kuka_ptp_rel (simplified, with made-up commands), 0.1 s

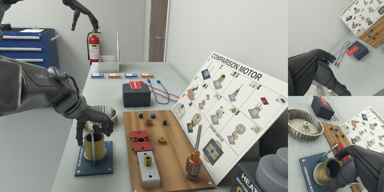R joints 104 42 -119 130 47 -52 76, 439 -66 926, 0 1 -100, 86 51 0, 69, tips 13 -1 104, 20 80 106, 5 80 105, -9 34 54, -18 33 49. L joints 43 115 -21 118 107 -67 19, 384 421 1169, 0 0 -100, -100 0 0, 81, tips 13 10 103, 18 -89 104, 3 -90 105, -11 -90 102, -24 -88 86. Torso joints 705. Base. Camera 487 -562 1266, 16 90 -40, 99 -16 4

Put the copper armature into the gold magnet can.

R: PTP_REL {A1 1.96, A2 0.97, A3 0.69, A4 -1.14, A5 4.40, A6 1.07, A7 -3.32}
R: GRIP(68.1)
